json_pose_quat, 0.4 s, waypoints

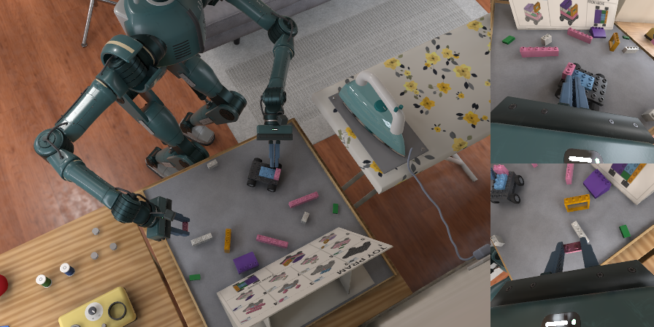R 426 -515 92, 54 34 -77, 53 -85 0, 31. L 545 -191 63, 45 -76 -46, -86 -51 0, 3. Base. Camera 779 -800 1391, -21 38 -90, 86 51 1
{"right": {"position": [0.426, -0.515, 0.092], "rotation": [0.094, -0.904, -0.260, -0.325], "gripper": 0.031}, "left": {"position": [0.545, -0.191, 0.063], "rotation": [0.254, 0.743, -0.424, 0.451], "gripper": 0.003}, "base": [0.000, 0.000, 0.000]}

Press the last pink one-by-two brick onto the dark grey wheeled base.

{"right": {"position": [0.450, -0.421, 0.097], "rotation": [0.078, -0.916, -0.217, -0.328], "gripper": 0.000}, "left": {"position": [0.545, -0.191, 0.059], "gripper": 0.007}}
